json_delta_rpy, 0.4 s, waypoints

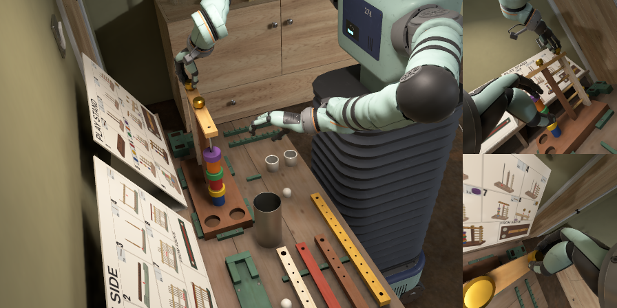R 548 -49 306, -1 1 -100, 47 -88 -1, 18, tips 12 24 104, 17 54 105, 3 56 105. L 410 130 220, 43 -44 -79, -81 22 -55, 46, tips 13 -10 104, 18 -69 105, 3 -69 105. Base. Camera 691 941 882, -18 -75 -64, -95 30 -9

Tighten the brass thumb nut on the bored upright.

{"right": {"position": {"x": 0.0, "y": 1.4, "z": 1.6}, "rotation": {"roll": -0.2, "pitch": 0.1, "yaw": 1.5}, "grip": 0.21, "thumb": {"thumb_x": 0.1, "thumb_y": -1.1, "thumb_z": 0.0}, "index": {"index_x": 0.1, "index_y": 1.0, "index_z": 0.0}, "middle": {"middle_x": 0.0, "middle_y": 1.0, "middle_z": 0.0}}, "left": {"position": {"x": -0.1, "y": 1.1, "z": -0.2}, "grip": 0.58, "thumb": {"thumb_x": 0.1, "thumb_y": 0.2, "thumb_z": 0.0}, "index": {"index_x": 0.0, "index_y": -0.1, "index_z": 0.0}, "middle": {"middle_x": 0.0, "middle_y": -0.1, "middle_z": 0.0}}, "base": {"forward": 0.1, "left": 0.0, "turn_left": 0.0}}
